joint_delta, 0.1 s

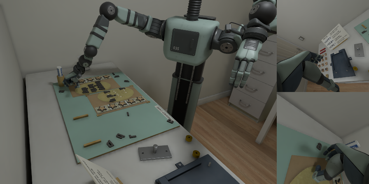R joints 119 32 -2 90 34 7 30, 486 -515 32, 0 0 -100, 36 -93 0, 23, tips 14 14 91, 14 64 92, 5 36 63, -8 34 55. L joints 153 52 53 105 70 -11 -40, 504 295 347, 0 0 -100, -100 0 0, 81, tips 13 10 103, 18 -89 104, 3 -89 105, -11 -90 102. Torso joints 746. Base. Camera 1115 298 584, -75 -43 -50, -52 85 5

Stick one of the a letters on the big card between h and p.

R479521475421413477387500t500500500i500500500m500500500r500500500 B500500500
